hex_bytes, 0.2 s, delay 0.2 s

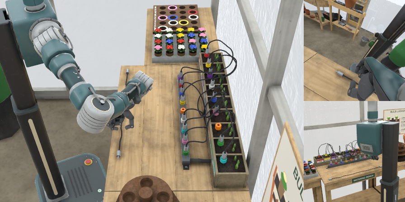R -156 1099 1046, 8 95 -29, -100 8 -3, 15, tips 17 26 106, 17 68 107, 6 44 74, -10 40 66, -22 39 59. Base. Camera 1192, -2 67 74, 100 3 0

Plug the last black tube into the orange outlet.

8058098337E4810815D88800800800800800800800800800800800800800800800800800800
